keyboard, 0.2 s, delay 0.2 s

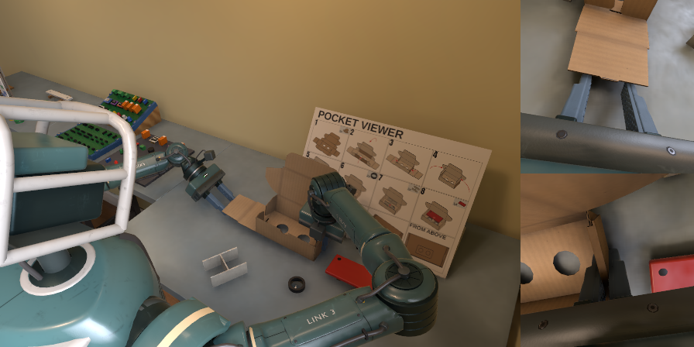R 106 721 667, -1 98 17, 83 10 -55, 6. L -135 723 829, 68 57 -46, -56 0 -83, 36. Base. Camera 744, -4 60 80, 100 7 0

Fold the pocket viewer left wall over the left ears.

R> x6 L> d18 r1 s12 i1 l1
